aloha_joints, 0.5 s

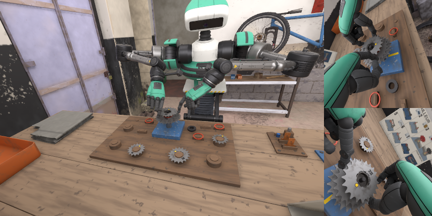R joints 121 62 -113 126 59 -62 51, 498 -176 119, 8 -17 -98, 94 34 2, 20, tips 15 22 124, 15 71 125, 6 44 74, -10 40 66, -22 38 60. L joints 89 39 -80 110 84 -58 1, 457 -26 111, -1 -2 -100, -35 94 -2, 0, tips 33 -78 94, 29 -110 121, 6 -40 64, -10 -38 59, -22 -37 54. Torso joints 216. Base. Camera 1054 43 421, -85 -31 -43, -29 95 -10
[1.548, 0.672, -1.396, 1.919, 1.465, -1.009, 0.014, 0.00, 0.033, -0.078, 0.094, 0.029, -0.110, 0.121, 0.006, -0.040, 0.064, -0.010, -0.038, 0.059, -0.022, -0.037, 0.054, 2.108, 1.076, -1.980, 2.206, 1.028, -1.075, 0.893, 0.21, 0.015, 0.022, 0.124, 0.015, 0.071, 0.125, 0.006, 0.044, 0.074, -0.010, 0.040, 0.066, -0.022, 0.038, 0.060, 0.216, 0.000, 0.000, 0.000]

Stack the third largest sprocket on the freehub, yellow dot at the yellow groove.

[1.548, 0.661, -1.398, 1.915, 1.452, -1.010, 0.030, 0.00, 0.033, -0.078, 0.094, 0.030, -0.118, 0.117, 0.006, -0.040, 0.064, -0.010, -0.037, 0.059, -0.022, -0.037, 0.054, 2.102, 1.080, -1.979, 2.209, 1.023, -1.068, 0.884, 0.05, 0.017, 0.025, 0.124, 0.015, 0.067, 0.125, 0.006, 0.044, 0.075, -0.010, 0.040, 0.066, -0.021, 0.038, 0.060, 0.216, 0.000, 0.000, 0.000]
